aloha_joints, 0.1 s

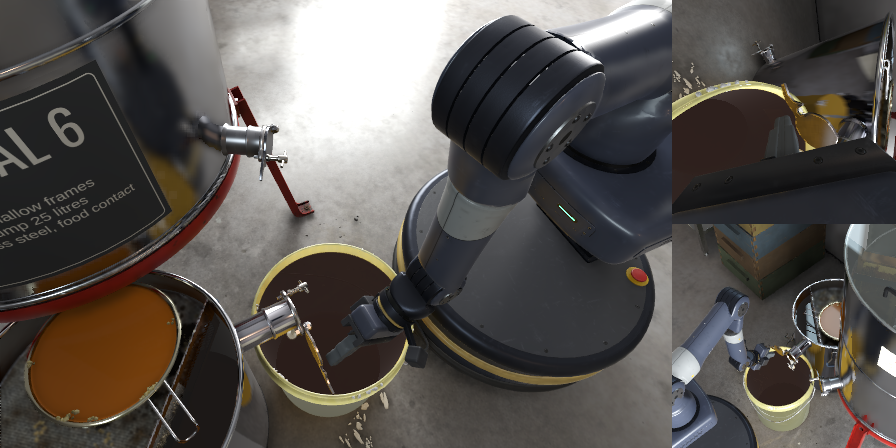R joints -14 86 95 9 -48 -90, 539 95 360, 73 7 -68, 67 7 74, 0. Torso joints 239. Camera 639 263 1037, -25 -51 -82, -92 39 4
[-0.247, 1.508, 1.652, 0.151, -0.845, -1.573, 0.00, 0.239]

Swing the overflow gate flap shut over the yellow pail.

[-0.249, 1.537, 1.586, 0.158, -0.809, -1.581, 0.00, 0.239]
